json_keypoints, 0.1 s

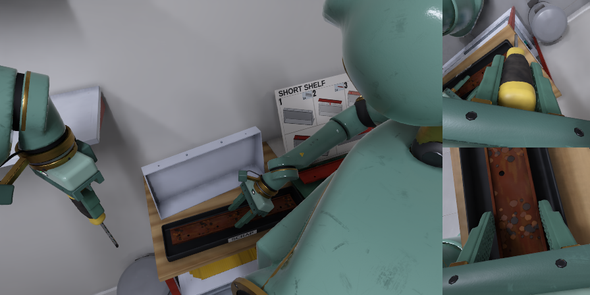R 378 -50 886, 27 62 -73, 92 -39 1, 52. L 396 265 1213, 0 0 -100, 95 32 0, 29. Base. Camera 25 242 1568, 61 -45 -66, -64 -77 -7
{"right": {"points": [344.9, -124.7, 973.9, 344.7, -36.1, 885.3, 410.8, -64.0, 886.4]}, "left": {"points": [396.1, 265.0, 1332.6, 419.3, 272.9, 1212.6, 373.0, 257.1, 1212.6]}, "base": [0.0, 0.0, 0.000]}

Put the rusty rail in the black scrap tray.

{"right": {"points": [344.6, -124.3, 962.5, 349.7, -37.8, 874.0, 406.3, -62.2, 874.9]}, "left": {"points": [395.8, 265.0, 1332.6, 405.3, 268.2, 1212.6, 386.3, 261.7, 1212.6]}}
